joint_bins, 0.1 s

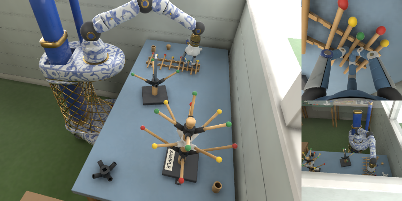R joints -17 61 -23 61 23 66 4, 647 65 23, -7 1 -100, 98 -17 -7, 4, tips 0 -15 146, 6 5 144, -5 5 145. Torso joints 457. Base. Camera 469 -1070 819, -4 70 -71, 100 7 1

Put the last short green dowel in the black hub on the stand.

128 126 128 128 127 130 128 4 128 128 128 128 128 128 128 128 128 128 128 128 128
